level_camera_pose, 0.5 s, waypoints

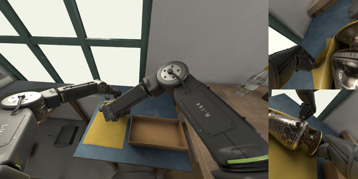R -71 526 316, 0 100 0, 47 0 88, 0, tips 9 36 105, 13 46 106, 5 38 53, -8 36 47, -19 35 42. L -122 529 454, 0 100 0, -81 0 -59, 0, tips 13 -33 105, 14 -45 106, 5 -37 54, -8 -34 49, -18 -33 44. Base. Camera 542, 0 69 73, 100 0 0
R482632329500600500547500588000t500500500i500500500m500500500r500500500l500500500 L470632363500600500419500441000t500500500i500500500m500500500r500500500l500500500 B500500500

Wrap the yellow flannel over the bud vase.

R488622333500600500531500595000t505523491i505477490 L468625364500600500422500437000t502478491i503522489m500499499r499498498l500499499
